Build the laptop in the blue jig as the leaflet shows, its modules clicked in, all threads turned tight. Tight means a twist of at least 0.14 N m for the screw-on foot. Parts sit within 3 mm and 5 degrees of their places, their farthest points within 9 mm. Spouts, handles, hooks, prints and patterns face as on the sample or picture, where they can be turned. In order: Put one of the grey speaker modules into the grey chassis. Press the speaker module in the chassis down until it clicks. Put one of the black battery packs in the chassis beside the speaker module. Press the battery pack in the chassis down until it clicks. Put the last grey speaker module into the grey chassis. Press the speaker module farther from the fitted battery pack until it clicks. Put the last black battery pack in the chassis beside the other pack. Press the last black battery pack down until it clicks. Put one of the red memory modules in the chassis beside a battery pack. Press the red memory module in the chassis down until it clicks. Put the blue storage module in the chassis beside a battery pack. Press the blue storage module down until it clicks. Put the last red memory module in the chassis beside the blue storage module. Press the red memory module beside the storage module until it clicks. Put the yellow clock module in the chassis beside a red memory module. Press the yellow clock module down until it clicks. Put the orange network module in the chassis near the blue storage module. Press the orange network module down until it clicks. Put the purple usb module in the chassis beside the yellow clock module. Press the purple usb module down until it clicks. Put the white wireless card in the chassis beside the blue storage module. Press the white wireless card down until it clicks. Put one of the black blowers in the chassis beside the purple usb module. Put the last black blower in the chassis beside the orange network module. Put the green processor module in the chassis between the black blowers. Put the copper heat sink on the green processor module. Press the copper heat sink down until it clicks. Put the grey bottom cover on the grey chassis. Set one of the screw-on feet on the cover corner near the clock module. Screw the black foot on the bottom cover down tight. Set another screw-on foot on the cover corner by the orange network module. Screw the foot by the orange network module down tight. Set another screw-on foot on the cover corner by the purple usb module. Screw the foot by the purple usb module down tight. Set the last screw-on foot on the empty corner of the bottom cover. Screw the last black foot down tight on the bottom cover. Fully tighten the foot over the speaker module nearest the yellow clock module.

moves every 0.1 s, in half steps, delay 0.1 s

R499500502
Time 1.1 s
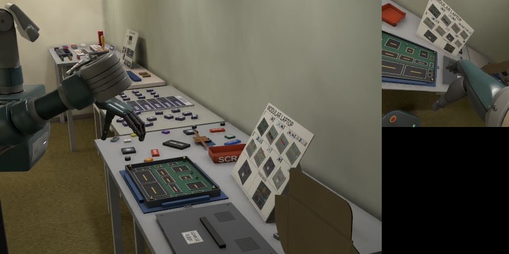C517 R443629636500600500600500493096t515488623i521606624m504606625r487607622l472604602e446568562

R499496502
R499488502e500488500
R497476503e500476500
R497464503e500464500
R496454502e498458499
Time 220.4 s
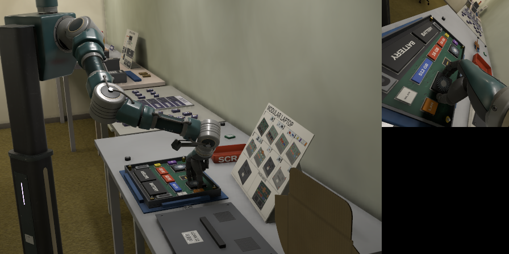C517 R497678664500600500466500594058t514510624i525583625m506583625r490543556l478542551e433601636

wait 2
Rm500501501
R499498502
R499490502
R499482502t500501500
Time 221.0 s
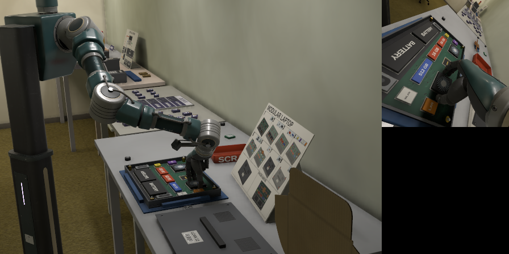C517 R497677664500600500466500594062t514508624i525583625m506586626r490543556l478542551e432601636

R500474503m500499500r500499502l500499502
R499474504m500498499r500499504
R500482503i499501500r500497505l501498506
R499492502t501501500r500499506l501499503
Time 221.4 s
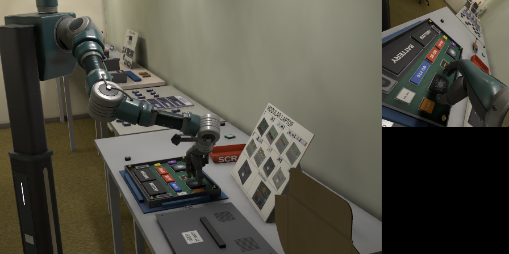C517 R497673664500600500466500594060t514509624i524584625m506584625r490541559l478541554e432599635

Rr500500504l501498504
Rr500501503l501499503
Rr500500502
Rr500500502
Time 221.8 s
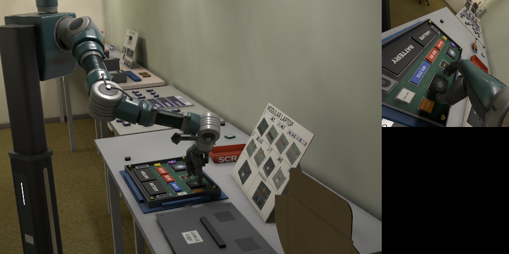C517 R497673664500600500466500594060t515509624i524584625m506584625r490541565l479539559e432599635

Rl500500501
Rr500499501l500500501
hold
R499494504t500506500i500495500m501495500
R500484510
R505474529t500501500i500499500m500499500
R513470557t500505500i500498500m500498500
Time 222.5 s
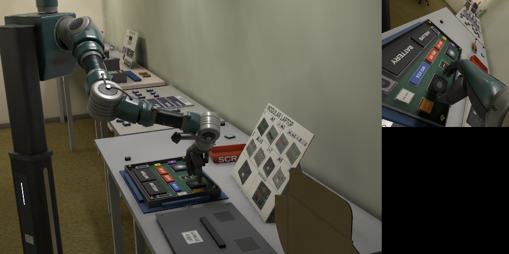C517 R497671665500600500466500594051t515514624i524580625m507580625r490540566l479539559e432598634

R522476584t500501500
R525484605t500504500i500497500m500497500e543504520
R526492614t500499500i500499500m500499500e551506526
R528496615e556510532
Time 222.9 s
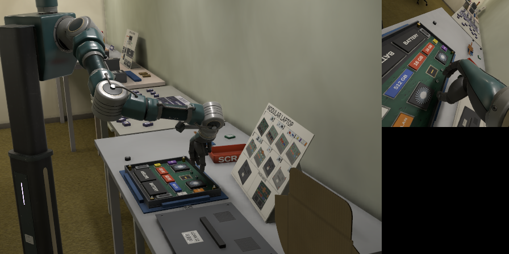C517 R501667682500600500466500594048t515516624i524579625m506579625r490540566l479539559e439599637

R526498614e557514538
R525498615e557514544
R525498615e556512548
R526498614501506498500e554514551
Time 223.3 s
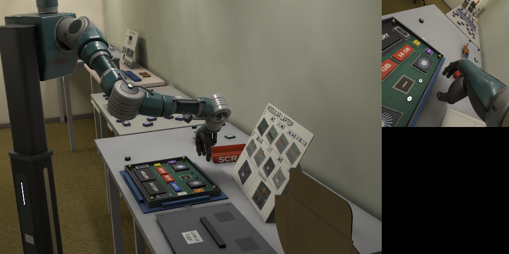C517 R506667705500600500466500594049t515515624i524579625m506579625r490540566l479539559e450601646

R525498613501518498500e544518548
R524498614500534500500e530522545
R524498614502546501500e523524544
R525498613503550500500
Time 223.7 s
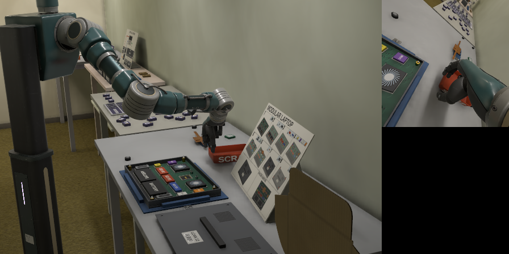C517 R511667727500600499481501598049t515515624i524579625m506579625r490540566l479539559e457605655

R523500611501552498500
R522500613501552498500
R521500614500552500500
R522498616500552500500
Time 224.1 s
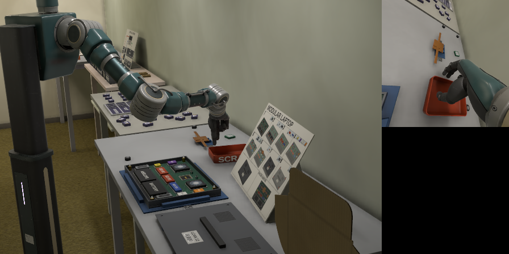C517 R517667750500600499517501599049t515515624i524579625m506579625r490540566l479539559e462611667

R524498614501552498500e506550595
R522500613501550498500e499552607
R519500613500550500500
R521498614500552500500
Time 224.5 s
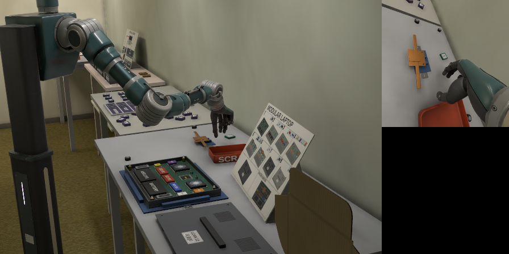C517 R522667772500600500550501587049t515515624i524579625m506579625r490540566l479539559e463620688

R520502612500552500500
R519506610498550499500
R516510601498544499500
R513518585498534499500
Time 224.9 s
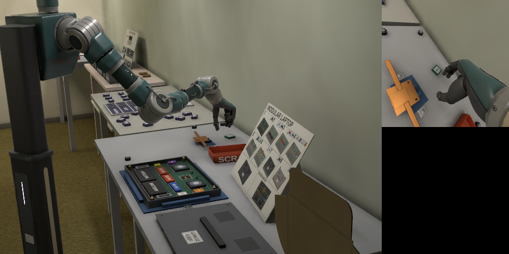C517 R527667795499600500577501564049t515515624i524579625m506579625r490540566l479539559e461623714

R508524558500522500500
R500526531
R497520510501504498500
R497510500
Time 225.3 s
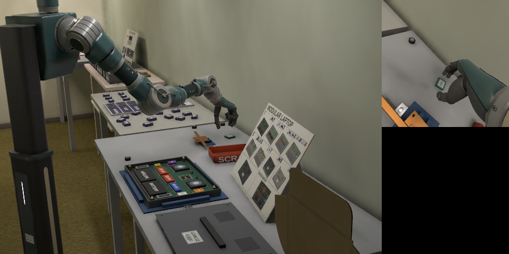C517 R529671806499600500584501554049t515515624i524579625m506579625r490540566l479539559e459621725

hold
hold
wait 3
R495498496
hold
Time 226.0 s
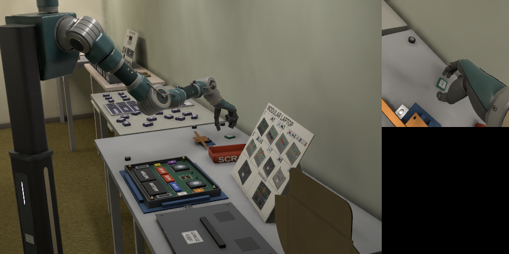C517 R529672806500600500585500553049t515515624i524579625m506579625r490540566l479539559e459622725

hold
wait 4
R507506498500502500500
R517516495
R523530493500504500500
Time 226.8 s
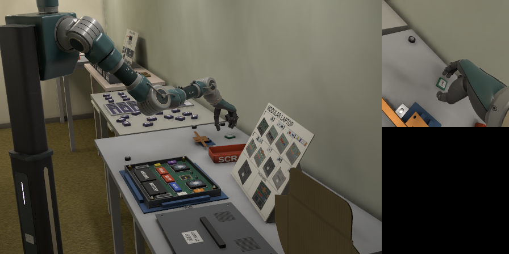C517 R530673805500600500585500552049t515515624i524579625m506579625r490540566l479539559e460621726

R522536495t500503500i500497500m500497500
R514534496t500505500i500495500m500495500
R501528498
R496516499t500504500i500495500m500495500
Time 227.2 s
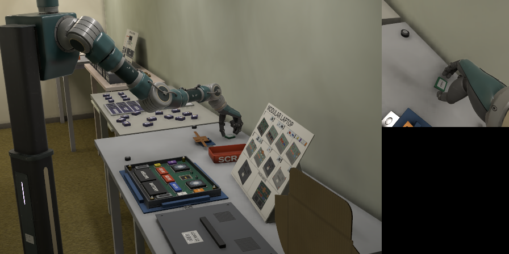C517 R535680804500600500586500551042t515518624i524575625m506575625r490540566l479539559e460619729

Rt500504500i500495500m500495500
hold
Rt500504500i500495500m500495500
Rt500504500i500495500m500495500
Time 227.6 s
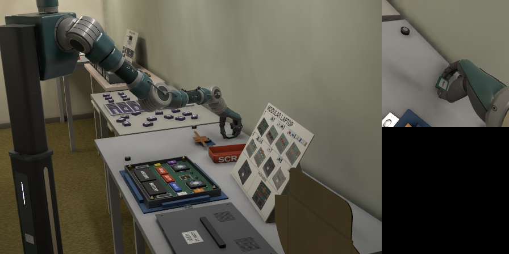C517 R535681804500600501586500551034t515521624i524570625m506570625r490540566l479539559e460619729

Rt500499500i500498500m500495500
Rt500502500m500499500
Rt500507499i500498499m500498499r500501498l500501498
Rm500499499r500500497l501500497
R497496497t500509498i500497499m500497499
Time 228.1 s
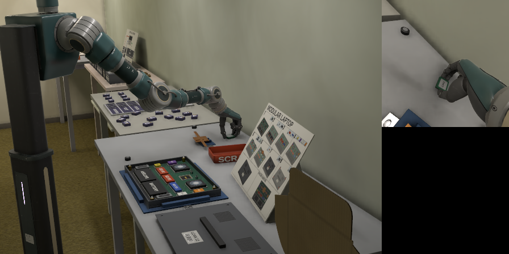C517 R534681804500600501586500551032t515522625i524569625m507569625r490540564l479539558e460619729

R498484499t501507499r500500497l501500498
R499458494r500500497l500500498
R497430487
R497424462r500501498l500501498
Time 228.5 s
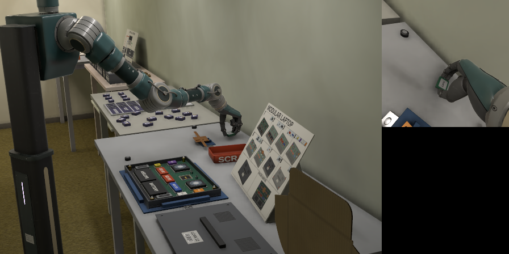C517 R535674803500600500586500551031t515522624i524569625m507569625r490540561l479539555e461620726

R499444425
R501470393
R501486380500502500500t500507499r500501498l500501499
R499494381
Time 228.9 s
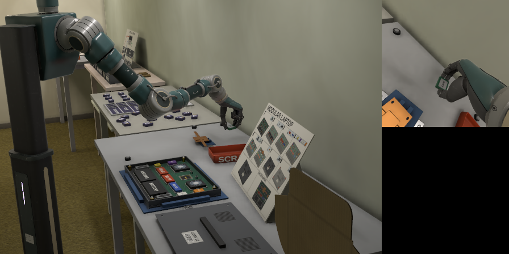C517 R535667785500600500586500551031t516522625i524569625m507569625r490541560l479541554e461623708

R497498382
R496500381
R493500381
R487500382500502500500
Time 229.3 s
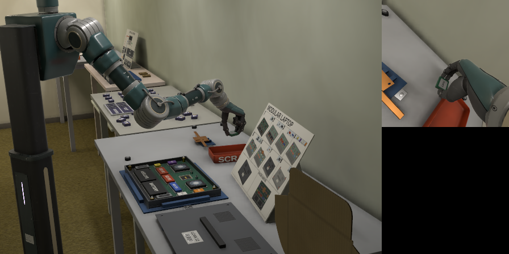C517 R534667761500600500586500551031t515522625i524569625m507569625r490542558l478541553e458623686

R479498383500504500500
R470498384499506502500
R464498386497508500500
R455500390498508499500
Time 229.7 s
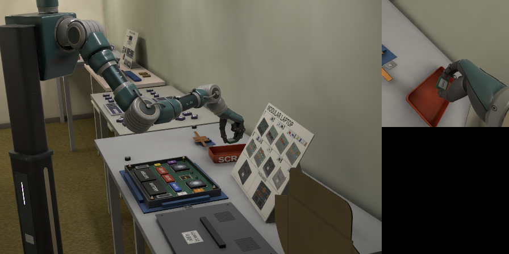C517 R530666738500600500588500548031t515522625i524569625m507569625r490542558l478541553e451620666

R447500393500508500500
R439500397500508500500
R433498402499510502500
R426498407497508500500
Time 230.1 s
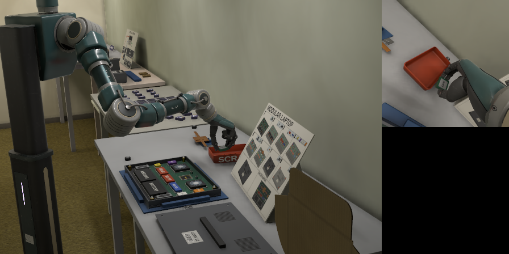C517 R518666718500600501590500543031t515522625i524569625m507569625r490542558l478541553e435616650

R421500410498508499500
R419500412500508500500
R418500413499508502500
R419502416499508502500
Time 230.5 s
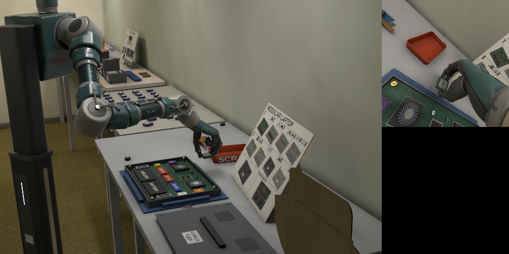C517 R503666700500600500593499538031t515522625i524569625m507569625r490542558l478541553e414611639

R417506418499508502500e392468475
R428518429500506500500e400482494
R448536450e428494506
R471544472e464502507
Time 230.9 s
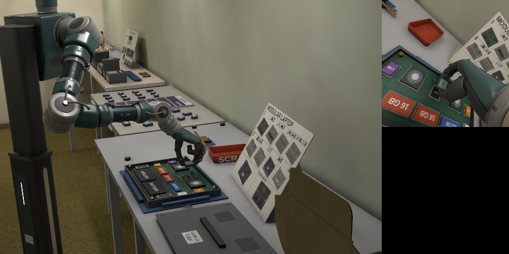C517 R489670685501600501594499534031t515522625i524569625m507569625r490542558l478541553e394607637

R489538488e491506505
R497524500499502502500e502508504
R499510504
Rt501507499i499497500
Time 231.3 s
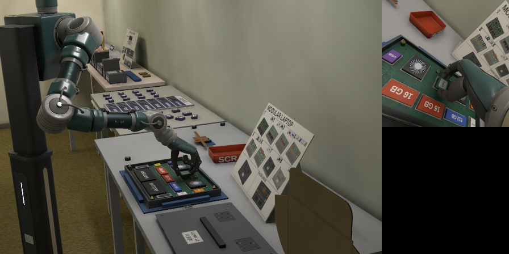C517 R488675684500600500594500533031t515522625i524569625m507569625r490542558l478541553e393608638

hold
hold
hold
hold
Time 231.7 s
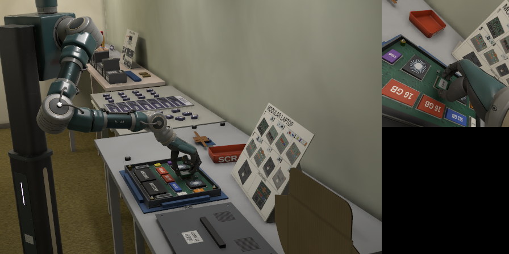C517 R487675684500600500594500533031t516523625i524569626m507569625r490542558l478541553e393608638

R502500504
hold
R501500506
hold
hold
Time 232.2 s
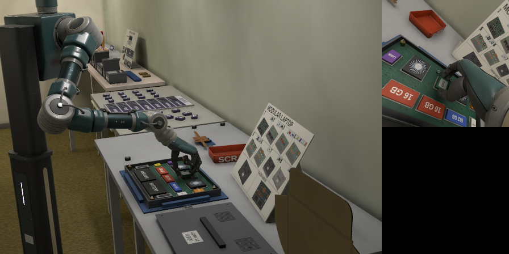C517 R488675684500600500594500533031t516523625i524569626m507569625r490542558l478541553e393609638

R500500503
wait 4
R500502500498498499500
R500506500498496499500
R500508500
R500506503
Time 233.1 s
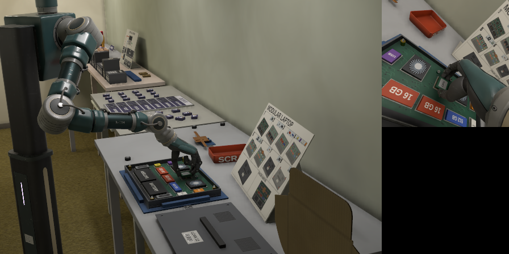C517 R488676684500600500594500535031t516523625i524569626m507569625r490542558l478541553e394608637

R500506503
R500506503t500505499m500498499
Rt500502500i500499500m500499500
Rt500499500i500501500m500501500
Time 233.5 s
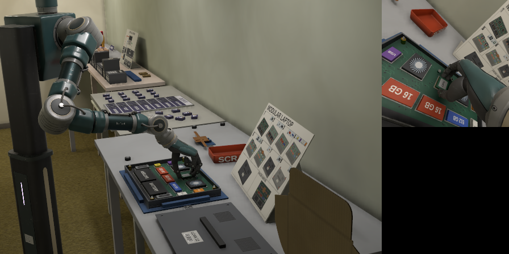C517 R488677684500600500594500535032t516522625i523569626m507569625r490542558l478541553e394609638

R499502502t500499500i500502500m500502500
Rt500498500i500502500m500502500
Rt500498500i500503500m500503500
Rt500495500i500505500m500504500
Rt500495500i500506500
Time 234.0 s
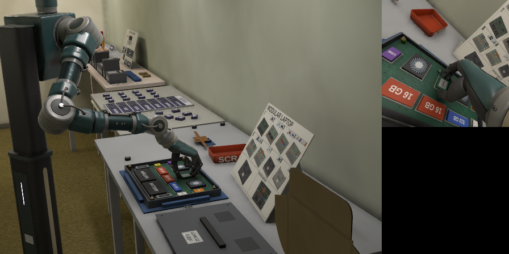C517 R488678684500600500594500535037t516520625i524572626m507573625r490542558l478541553e394609638

Rt500495500i500505500
Rt500496500i500504500
hold
hold
R500498503
